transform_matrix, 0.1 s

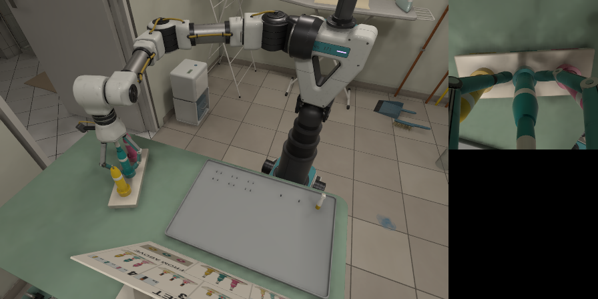R 619 -457 66, 1 0 -100, -100 -1 -1, 39, tips 0 -25 199, 22 13 199, -22 13 199. Base. Camera 912 95 704, -60 -35 -72, -51 86 1
matrix: 0.014 -1.000 0.008 0.619 -1.000 -0.014 -0.005 -0.457 0.005 -0.008 -1.000 0.066; gripper: 0.039; thumb: 0.000 -0.025 0.199; index: 0.022 0.013 0.199; middle: -0.022 0.013 0.199
base: 0.000 0.000 0.000

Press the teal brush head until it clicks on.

matrix: 0.014 -1.000 0.000 0.618 -1.000 -0.014 -0.004 -0.458 0.004 0.000 -1.000 0.068; gripper: 0.038; thumb: 0.000 -0.026 0.199
